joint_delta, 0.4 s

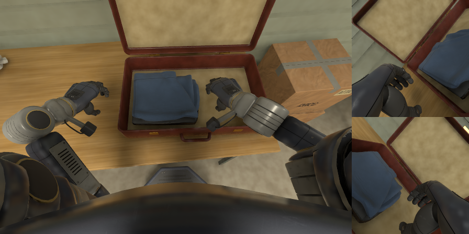R joints 86 53 -119 138 9 -65 42, 373 -151 997, 24 -1 -97, 92 33 22, 49, tips 15 15 124, 21 79 126, 4 79 126, -13 79 122, -28 82 109. L joints 35 -8 -4 133 34 -87 -43, 379 242 997, 25 0 -97, -91 35 -23, 50, tips 15 -15 124, 21 -79 125, 4 -79 126, -13 -79 121, -27 -81 109. Torso joints 656. Base. Head -3 66. Camera 91 -4 1494, 41 -2 -91, -5 -100 0

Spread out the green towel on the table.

R518531526502547523485501t500500500i500501500m500500500l500500500 L513541518486521464497501t500500500i500500500m500501500r500500500l500501500 B500500500
